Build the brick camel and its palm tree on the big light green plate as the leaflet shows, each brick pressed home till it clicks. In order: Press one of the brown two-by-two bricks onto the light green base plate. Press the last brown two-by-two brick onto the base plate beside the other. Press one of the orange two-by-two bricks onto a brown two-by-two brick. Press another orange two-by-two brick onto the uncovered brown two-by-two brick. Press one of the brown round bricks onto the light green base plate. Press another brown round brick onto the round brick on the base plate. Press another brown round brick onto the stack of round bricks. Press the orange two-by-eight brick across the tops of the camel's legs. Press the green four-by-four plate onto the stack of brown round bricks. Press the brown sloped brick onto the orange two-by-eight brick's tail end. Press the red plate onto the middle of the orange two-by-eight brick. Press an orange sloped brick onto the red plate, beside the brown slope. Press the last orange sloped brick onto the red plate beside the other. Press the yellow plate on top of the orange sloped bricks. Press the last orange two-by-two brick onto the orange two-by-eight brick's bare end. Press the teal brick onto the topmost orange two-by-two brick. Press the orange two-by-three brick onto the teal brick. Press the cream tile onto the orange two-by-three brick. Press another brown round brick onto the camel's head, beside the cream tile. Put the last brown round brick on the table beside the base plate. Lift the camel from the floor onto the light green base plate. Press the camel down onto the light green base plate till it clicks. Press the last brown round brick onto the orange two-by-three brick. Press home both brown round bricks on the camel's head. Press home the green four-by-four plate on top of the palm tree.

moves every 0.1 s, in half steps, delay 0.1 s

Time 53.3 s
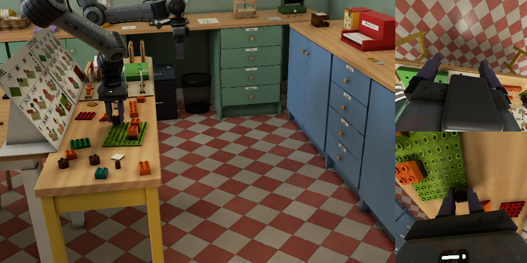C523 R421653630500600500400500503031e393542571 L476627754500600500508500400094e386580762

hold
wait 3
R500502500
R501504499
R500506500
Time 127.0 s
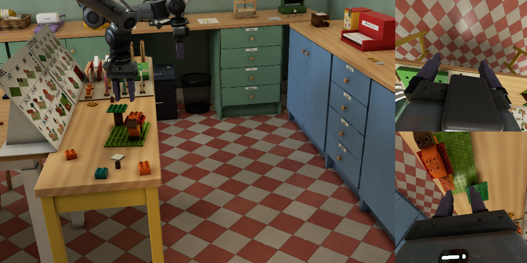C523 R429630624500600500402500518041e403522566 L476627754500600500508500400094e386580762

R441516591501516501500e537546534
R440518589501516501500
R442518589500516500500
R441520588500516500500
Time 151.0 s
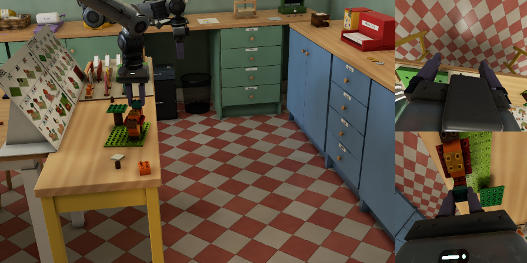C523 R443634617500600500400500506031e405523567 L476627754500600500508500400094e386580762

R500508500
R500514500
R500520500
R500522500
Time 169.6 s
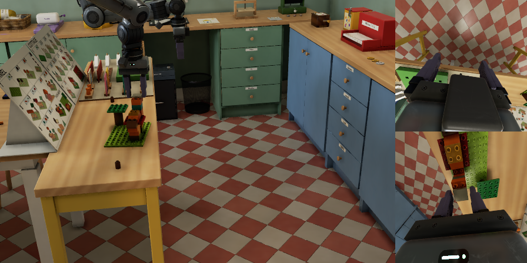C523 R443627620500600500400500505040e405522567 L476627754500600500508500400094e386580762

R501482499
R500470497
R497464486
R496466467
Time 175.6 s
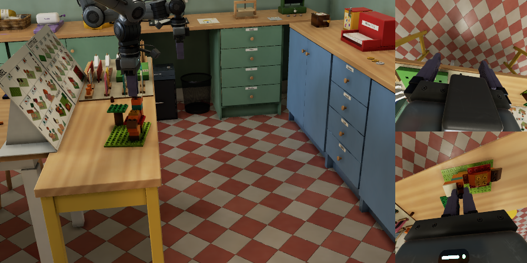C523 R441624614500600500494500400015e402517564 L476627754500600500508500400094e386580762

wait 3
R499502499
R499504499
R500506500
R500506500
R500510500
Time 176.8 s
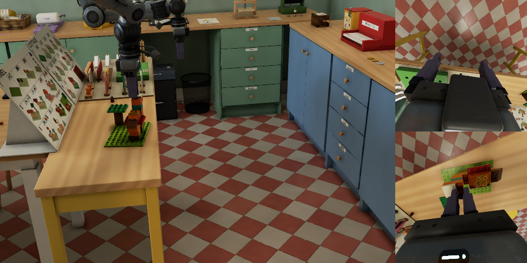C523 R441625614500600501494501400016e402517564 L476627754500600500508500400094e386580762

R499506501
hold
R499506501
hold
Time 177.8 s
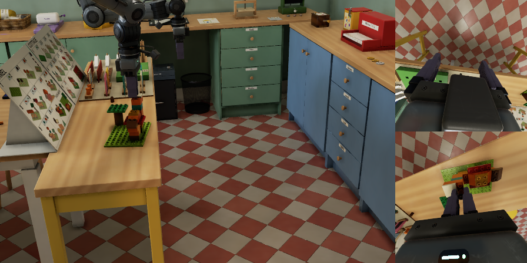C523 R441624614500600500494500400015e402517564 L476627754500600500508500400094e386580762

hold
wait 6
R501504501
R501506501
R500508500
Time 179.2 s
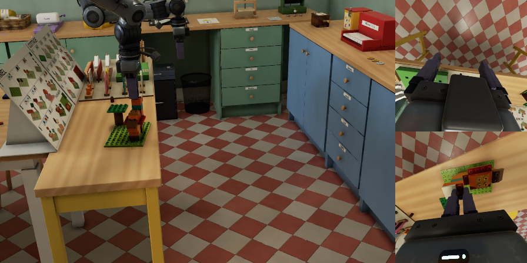C523 R441626614500600501494501400015e402518564 L476627754500600500508500400094e386580762

R497510500
R497506500
R499504499
hold
hold
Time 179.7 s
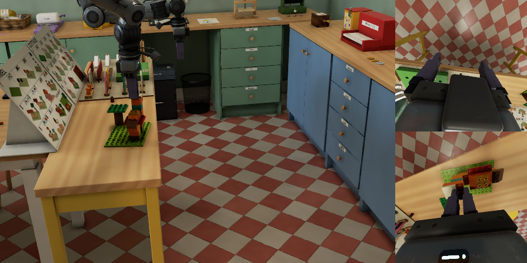C523 R441626614500600501494501400015e402518564 L476627754500600500508500400094e386580762

R500504500497500500510
R500504500497500500509
hold
hold
hold
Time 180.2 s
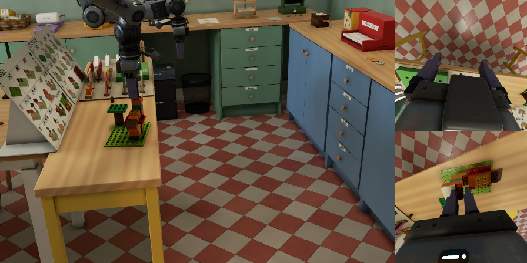C523 R441626614500600500494500400025e402518564 L476627754500600500508500400094e386580762

hold
R497500503500498500500
R494494509500496500500
R490492524500486500500
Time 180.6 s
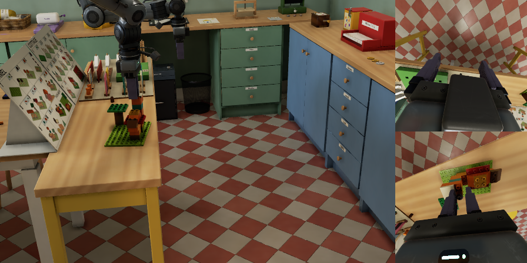C523 R441626614500600500495500400024e402518564 L476627754500600500508500400094e386580762

R483494545500472500500
R472504568500460500500
R462516586500450500500
R459522595500444500503e551544542
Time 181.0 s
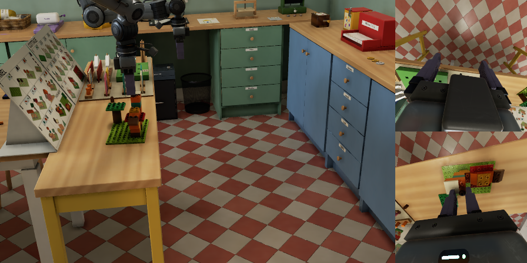C523 R437625624500600500515500401024e405521567 L476627754500600500508500400094e386580762

R458526596500442500500
R452536599500442503500
R445546601499442504500
R448544592497442503500
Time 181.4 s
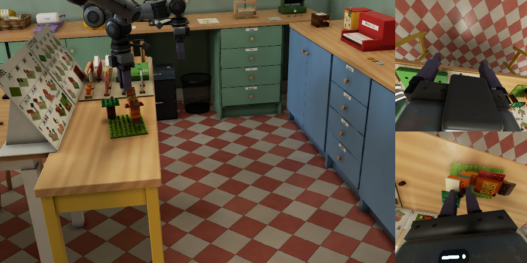C523 R429628646501600501555500417027e417531577 L477627754500600500508500400094e386580762

R458534591499442501500
R461528594501442501500
R459528595501442501500
R459530595500444500500
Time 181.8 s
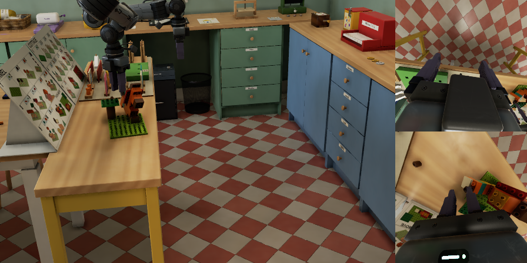C523 R419636667500600500586500450027e427545596 L476627754500600500508500400094e386580762

R461532594500444500500e527538609
R462534586500448500500
R468534578500454500500
R475530557500466500500
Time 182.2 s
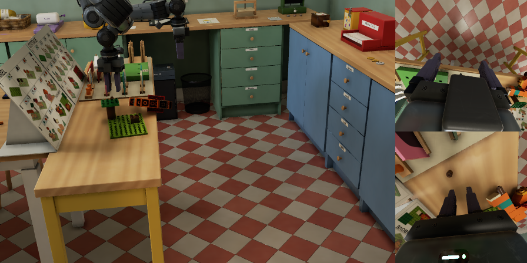C523 R410644687500600500600500491027e432554619 L476627754500600500508500400094e386580762

R486524534500480500500
R494516514500490500500
R499508504
hold
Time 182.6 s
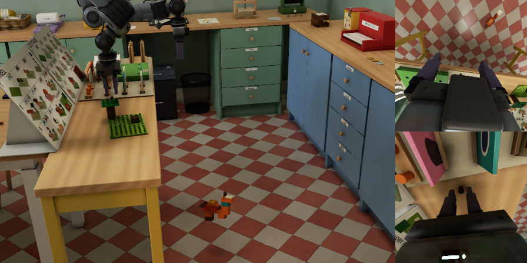C523 R406649696500600499600500509027e432557630 L476627754500600500508500400094e386580762

hold
hold
hold
hold
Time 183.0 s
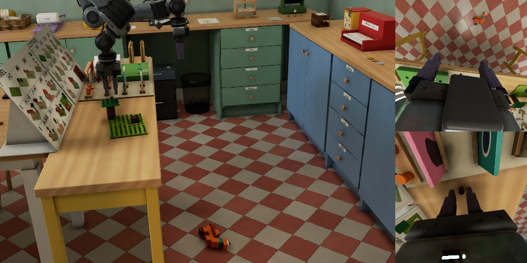C523 R406650696500600500600500509027e432557630 L476627754500600500508500400094e386580762

hold
R500504500
R500512500
R500520500
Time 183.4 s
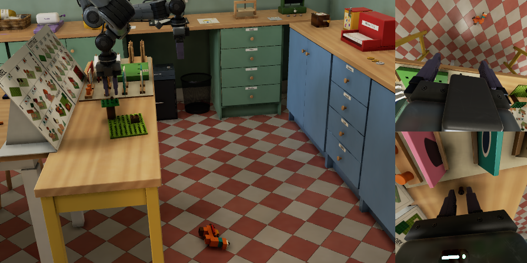C523 R406650696500600500600500509027e432557630 L476627754500600500508500400094e386580762

R497526500
R497522500
R500514500
hold
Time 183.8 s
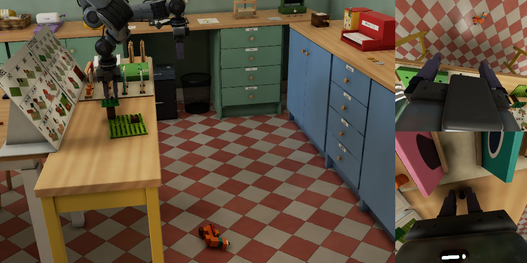C523 R406655696500600499600500509027e430559630 L476627754500600500508500400094e386580762

hold
R500500500
R500500500500500500481
hold
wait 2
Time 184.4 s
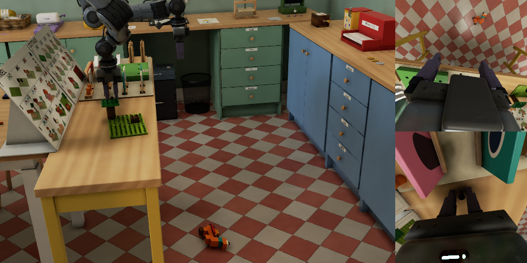C523 R406656696500600499600500509026e430559630 L476627754500600500508500400094e386580762

hold
hold
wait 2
R503488497500502500500
R507476487500508500500
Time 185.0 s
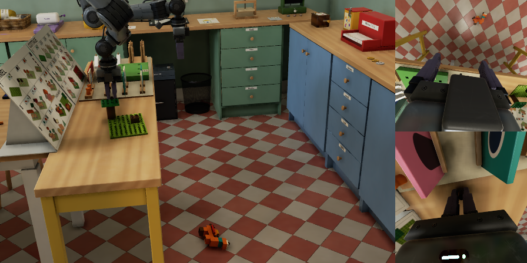C523 R406655696500600499600500509015e431558630 L476627754500600500508500400094e386580762

R518464465500520500500
R528456443500532500500
R535452425500544500500
R541450416500550500500
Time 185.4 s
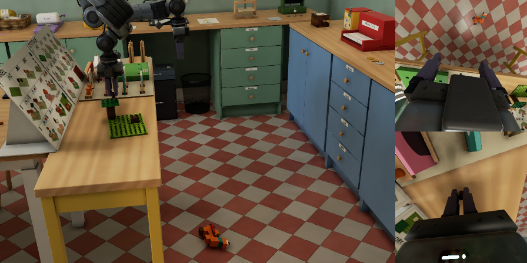C523 R410648689500600500600500494015e432555621 L476627754500600500508500400094e386580762

R542452412500552500500
R542454412499554501500
R543454411500554500500
R543454411500552500500
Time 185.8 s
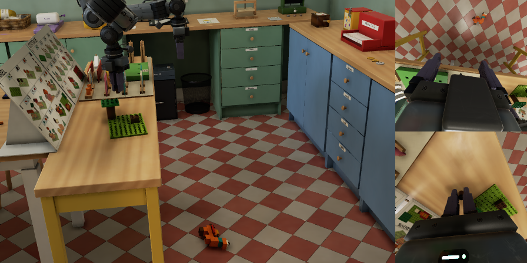C523 R419637670500600500589500455015e429545600 L476627754500600500508500400094e386580762

R543456411499554501500
R543456411499554501500
R543456411500554500500
R543458411500554500500
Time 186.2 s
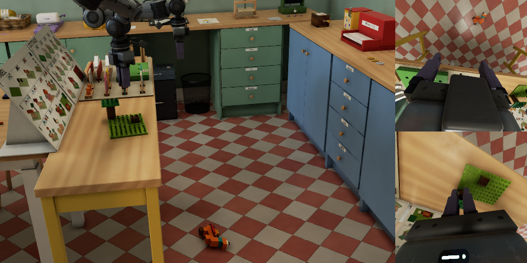C523 R430625647500600500559500419015e418529577 L476627754500600500508500400094e386580762

R545460409500554500500
R545460409500554500500
R542462412500552500500
R539470418500548500500
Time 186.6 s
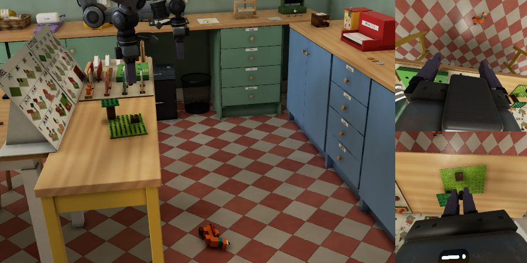C523 R440616627500600501521501402015e406518566 L476627754500600500508500400094e386580762

R532484436499538501500
R522500457497526500500
R511526480499514499500
R503546494
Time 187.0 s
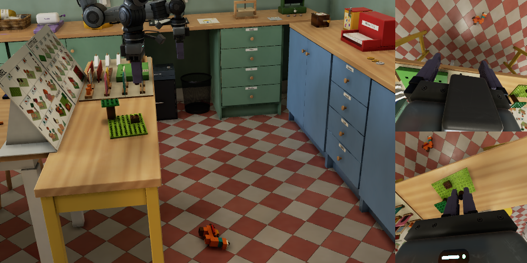C523 R446613615499600500496500400015e403515564 L476627754500600500508500400094e386580762

R499548499
R500538500
R500522500
hold
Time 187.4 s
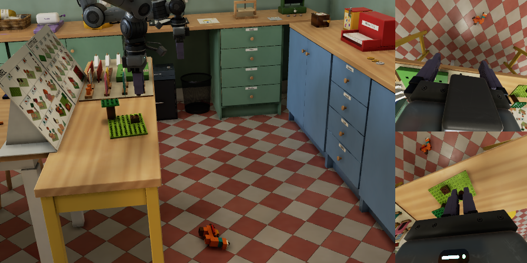C523 R446623614500600500494500400015e404518565 L476627754500600500508500400094e386580762

hold
hold
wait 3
R497502514e510498504
R496506533
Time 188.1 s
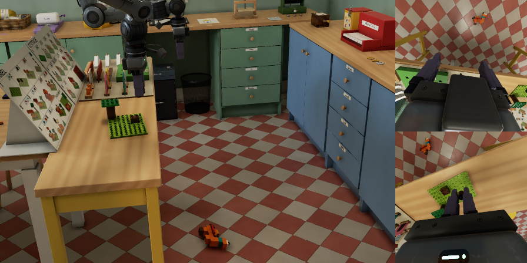C523 R446624614500600500494500400015e405518566 L476627754500600500508500400094e386580762

R495510554
R489516571
R488518584
R488522592
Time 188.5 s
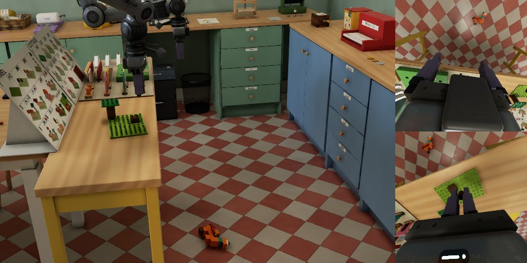C523 R445626625500600500494500400015e410523570 L476627754500600500508500400094e386580762

R488524595
R488528595
R488532592
R488536589e541544569
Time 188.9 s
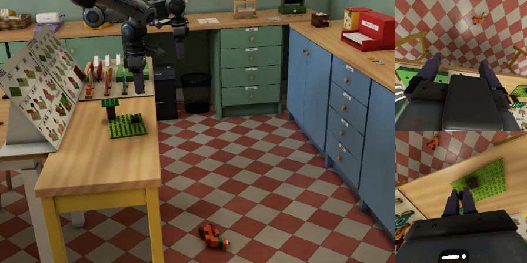C523 R442631646500600500494500400015e420534582 L476627754500600500508500400094e386580762

R489546585e536544572
R492556576
R492566557
R493568535
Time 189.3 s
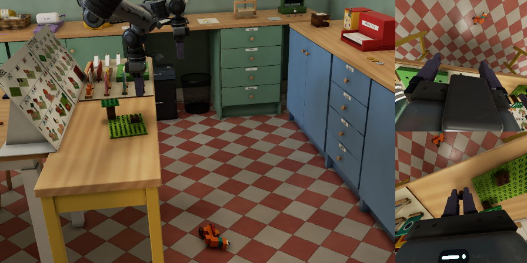C523 R439644667500600500494500400015e428547601 L476627754500600500508500400094e386580762

R497554514
R500536503
R501520499
R500510500
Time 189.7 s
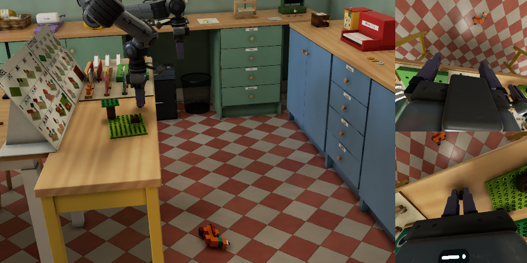C523 R439654670500600500494500400015e427551604 L476627754500600500508500400094e386580762

R500504500
R500502500500500500513
hold
hold
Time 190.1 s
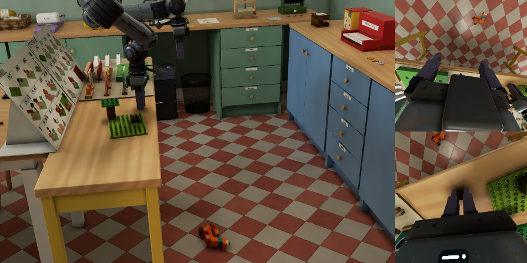C523 R439655670500600500494500400015e427551604 L476627754500600500508500400094e386580762

hold
hold
hold
hold
R500492500
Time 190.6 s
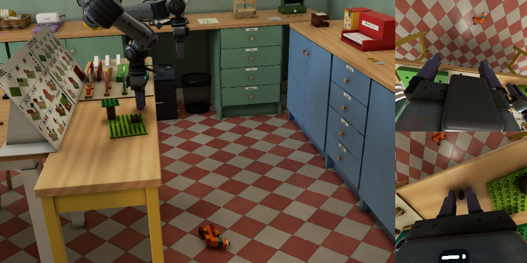C523 R439655670500600500494500400028e427551604 L476627754500600500508500400094e386580762

R500480500500500500536
R501460499
R501444499
R500438500
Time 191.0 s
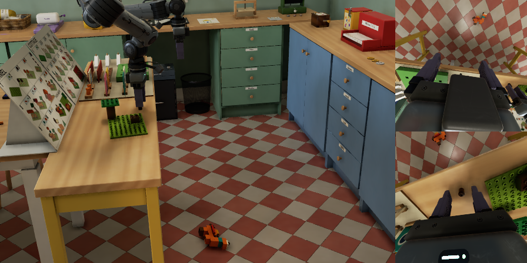C523 R439650670500600500494500400056e428549603 L476627754500600500508500400094e386580762

R500442500
R500458500
R500474500
R500488500
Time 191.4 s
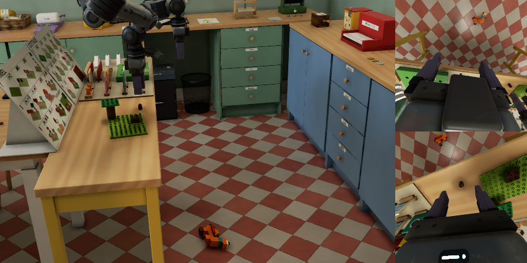C523 R439638670500600500494500400064e430545601 L476627754500600500508500400094e386580762

hold
hold
hold
B503501499
B508503498
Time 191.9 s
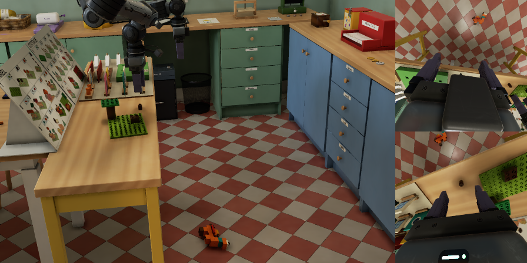C523 R439637670500600500494500400064e430544601 L476627754500600500508500400094e386580762

B514505498
B521508497
B526510495
B531511494
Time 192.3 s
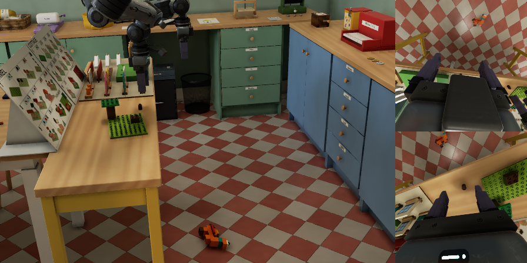C523 R444637672500600500494500400064e435544603 L482627755500600500507500400094e392580765

B536513494
B541515493
B545517492
B550518491
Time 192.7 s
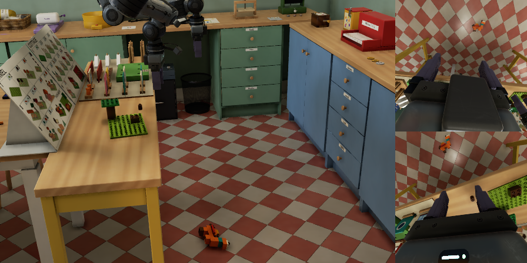C523 R459637677500600500492500400064e448544608 L499627760500600500505500400094e409580771

B553519490
B556520489
B560521489
B562522489
